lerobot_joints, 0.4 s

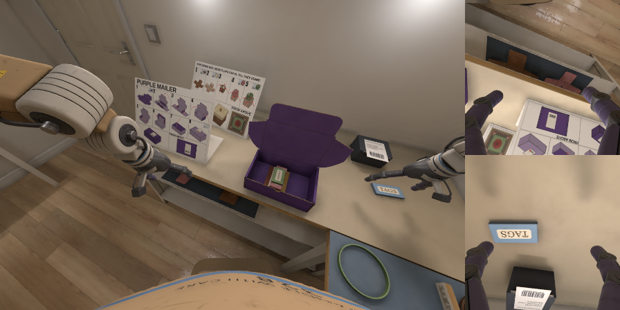R joints 116 79 -125 96 -67 -4 31, 375 -550 899, 24 -6 -97, 25 97 0, 126, tips 0 -71 146, 0 71 147. L joints 117 31 -113 129 -66 -4 97, 366 192 957, 26 -8 -96, 0 100 -9, 103, tips 0 60 146, 0 -59 147. Torso joints 499. Base. Head 0 49. Camera 99 -2 1365, 66 0 -75, 0 -100 0
{"right_j1.pos": 116.4, "right_j2.pos": 78.7, "right_j3.pos": -124.7, "right_j4.pos": 96.3, "right_j5.pos": -66.9, "right_j6.pos": -3.7, "right_j7.pos": 30.9, "right_grip.pos": 100, "right_thumb_x.pos": 0.0, "right_thumb_y.pos": -71.3, "right_thumb_z.pos": 146.1, "right_index_x.pos": 0.0, "right_index_y.pos": 70.9, "right_index_z.pos": 146.6, "left_j1.pos": 117.0, "left_j2.pos": 30.9, "left_j3.pos": -112.8, "left_j4.pos": 129.2, "left_j5.pos": -65.9, "left_j6.pos": -4.2, "left_j7.pos": 96.8, "left_grip.pos": 82, "left_thumb_x.pos": 0.0, "left_thumb_y.pos": 60.2, "left_thumb_z.pos": 146.3, "left_index_x.pos": 0.0, "left_index_y.pos": -59.2, "left_index_z.pos": 146.5, "t1.pos": 498.7, "forward.pos": 0.0, "left.pos": 0.0, "turn_left.pos": 0.0, "pan.pos": 0.0, "tilt.pos": 48.7}

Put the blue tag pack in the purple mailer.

{"right_j1.pos": 109.0, "right_j2.pos": 74.8, "right_j3.pos": -122.6, "right_j4.pos": 74.2, "right_j5.pos": -64.4, "right_j6.pos": 5.9, "right_j7.pos": 11.9, "right_grip.pos": 100, "right_thumb_x.pos": 0.0, "right_thumb_y.pos": -71.8, "right_thumb_z.pos": 146.2, "right_index_x.pos": 0.0, "right_index_y.pos": 71.4, "right_index_z.pos": 146.8, "left_j1.pos": 117.1, "left_j2.pos": 31.0, "left_j3.pos": -112.8, "left_j4.pos": 129.4, "left_j5.pos": -66.0, "left_j6.pos": -4.0, "left_j7.pos": 96.9, "left_grip.pos": 82, "left_thumb_x.pos": 0.0, "left_thumb_y.pos": 60.2, "left_thumb_z.pos": 146.2, "left_index_x.pos": 0.0, "left_index_y.pos": -59.3, "left_index_z.pos": 146.4, "t1.pos": 498.0, "forward.pos": 0.0, "left.pos": 0.0, "turn_left.pos": 0.0, "pan.pos": 0.0, "tilt.pos": 48.7}
